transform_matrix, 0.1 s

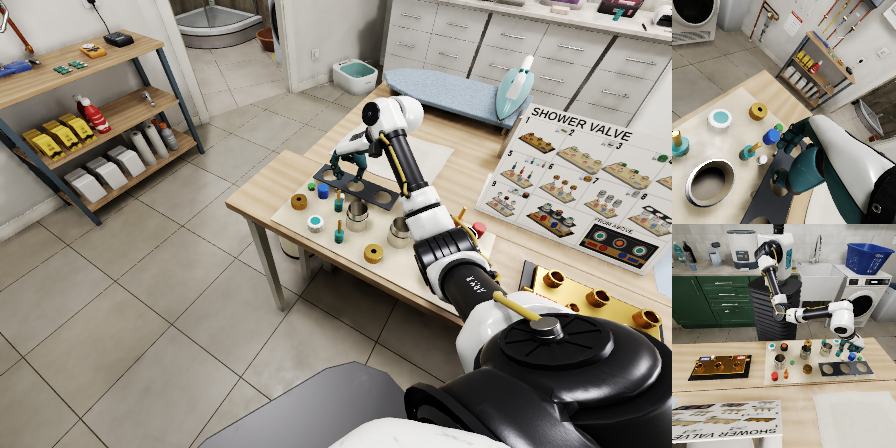R 575 -363 109, 0 0 -100, 80 60 0, 29, tips 15 25 124, 23 69 126, 7 69 125, -10 40 66, -21 39 59. Base. Camera 81 -43 630, 54 -32 -78, -48 -88 2
matrix: -0.598 0.801 -0.002 0.575 0.801 0.598 0.000 -0.363 0.001 -0.001 -1.000 0.109; gripper: 0.029; thumb: 0.015 0.025 0.124; index: 0.023 0.069 0.126; middle: 0.007 0.069 0.125; ring: -0.010 0.040 0.066; little: -0.021 0.039 0.059
base: 0.000 0.000 0.000

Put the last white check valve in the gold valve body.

matrix: -0.646 0.763 -0.003 0.585 0.763 0.646 0.001 -0.352 0.002 -0.002 -1.000 0.075; ring: -0.010 0.041 0.065
